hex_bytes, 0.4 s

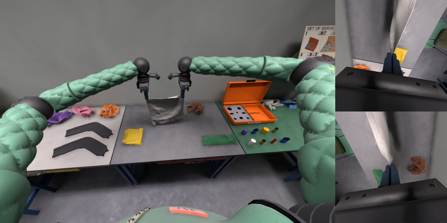R 99 458 619, 0 100 0, -9 0 100, 2. L -140 456 599, 0 100 -1, 8 -1 -100, 2. Base. Head -5 44. Camera 1579, 0 70 71, 100 0 0

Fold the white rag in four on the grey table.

800800800800800800FFF800800800800800800FFF800800800800800
